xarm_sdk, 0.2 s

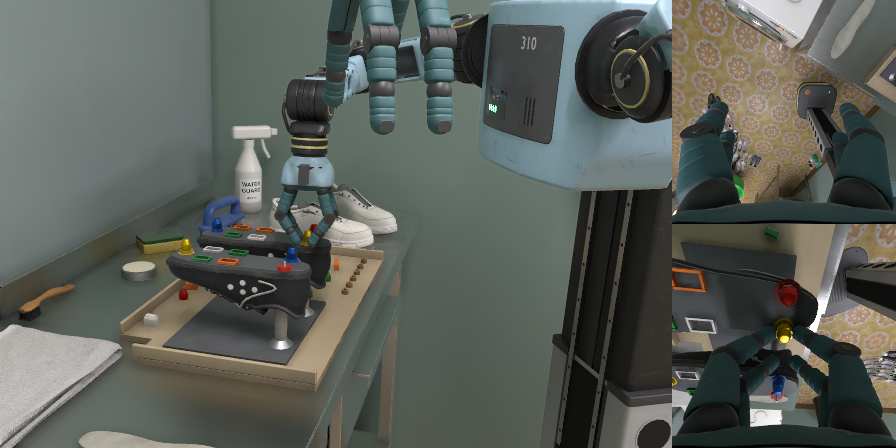R 363 -203 1073, 3 8 -100, -93 36 0, 15, tips 18 -15 132, 19 16 132, -19 13 131, -19 -13 131. L 430 388 1361, 0 0 -100, 0 -100 0, 112, tips 19 66 131, 19 -66 131, -19 -66 131, -19 66 131. Base. Camera 574 853 1413, -23 -93 -28, -97 23 3
right.set_servo_cartesian([363.2, -203.5, 1073.0, 180.0, 5.1, -110.8])
right.set_gripper_position(115)
right.move_thumb(18.2, -15.1, 131.6)
right.move_index(18.6, 16.2, 131.6)
right.move_middle(-18.6, 13.0, 131.1)
right.move_ring(-18.6, -13.0, 131.2)
left.set_servo_cartesian([429.8, 388.5, 1361.4, 179.9, 0.1, 0.1])
left.set_gripper_position(850)
left.move_thumb(18.6, 66.1, 131.0)
left.move_index(18.6, -66.1, 131.0)
left.move_middle(-18.6, -66.1, 131.0)
left.move_ring(-18.6, 66.1, 131.0)
base.move(0.0, 0.0, 0.0)

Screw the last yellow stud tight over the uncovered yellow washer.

right.set_servo_cartesian([362.8, -203.7, 1072.7, 179.9, 5.0, -110.7])
right.set_gripper_position(1)
right.move_thumb(18.2, 8.9, 118.6)
right.move_index(18.6, -18.8, 110.6)
right.move_middle(-18.6, -19.1, 111.1)
right.move_ring(-18.6, 19.0, 111.1)
left.set_servo_cartesian([430.0, 388.4, 1361.3, 180.0, 0.1, 0.1])
base.move(-0.1, -0.1, 0.0)
